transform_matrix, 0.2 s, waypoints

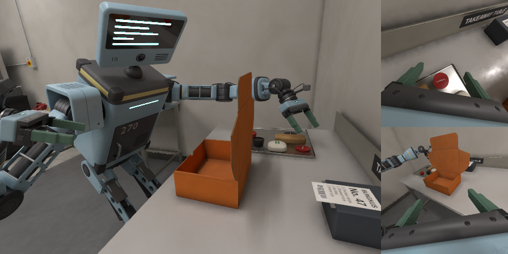R 330 -379 242, 61 72 -34, 77 -63 4, 110. L 784 279 104, 59 -33 -74, -48 -88 0, 98. Base. Camera 828 -599 376, -54 78 -30, 83 55 -8
right matrix: 0.183 0.773 0.608 0.330 0.284 -0.634 0.720 -0.379 0.941 0.041 -0.335 0.242; gripper: 0.110
left matrix: 0.645 -0.482 0.593 0.784 -0.353 -0.876 -0.327 0.279 0.678 0.002 -0.735 0.104; gripper: 0.098
base: 0.000 0.000 0.000

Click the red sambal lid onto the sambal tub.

right matrix: 0.183 0.772 0.608 0.330 0.284 -0.634 0.720 -0.379 0.941 0.041 -0.335 0.242
left matrix: 0.724 -0.212 0.657 0.781 -0.159 -0.977 -0.140 0.278 0.672 -0.003 -0.741 0.093; gripper: 0.085
base: 0.000 -0.001 0.000
